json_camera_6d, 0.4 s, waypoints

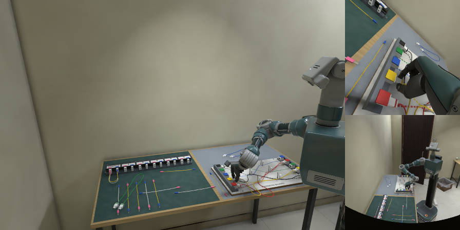R 356 359 1212, 6 93 37, -13 -36 93, 3, tips 15 34 124, 20 58 126, 7 45 63, -10 43 56, -22 42 51. Base. Camera 745, -2 -96 -29
{"arm": {"position": [0.356, 0.359, 1.212], "rotation": [-0.989, 0.105, -0.102, -0.133, -0.355, 0.925], "gripper": 0.003, "thumb": [0.015, 0.034, 0.124], "index": [0.020, 0.058, 0.126], "middle": [0.007, 0.045, 0.063], "ring": [-0.010, 0.043, 0.056], "little": [-0.022, 0.042, 0.051]}, "base": [0.000, 0.000, 0.000]}

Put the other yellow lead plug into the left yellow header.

{"arm": {"position": [0.368, 0.360, 1.214], "rotation": [-0.982, 0.096, -0.164, -0.186, -0.306, 0.934], "gripper": 0.007, "thumb": [0.015, 0.030, 0.124], "index": [0.015, 0.060, 0.126], "middle": [0.007, 0.045, 0.063], "ring": [-0.011, 0.043, 0.056], "little": [-0.021, 0.041, 0.052]}, "base": [0.000, 0.000, 0.002]}
